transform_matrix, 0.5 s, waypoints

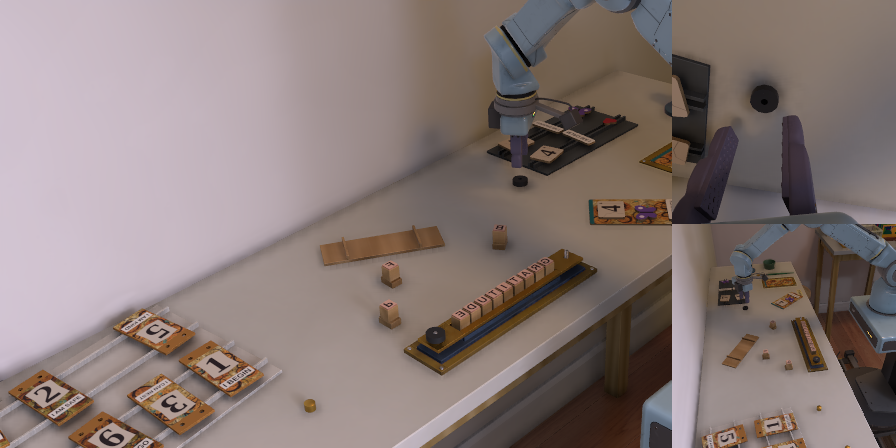R 657 -123 59, 0 0 -100, -50 87 -1, 36. Camera -297 951 788, 70 -51 -50, -63 -77 -11
matrix: -0.866 -0.499 0.003 0.657 -0.499 0.866 -0.005 -0.123 0.000 -0.005 -1.000 0.059; gripper: 0.036

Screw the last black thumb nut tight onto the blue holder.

matrix: -0.843 -0.537 0.001 0.658 -0.537 0.843 -0.003 -0.128 0.001 -0.003 -1.000 0.018
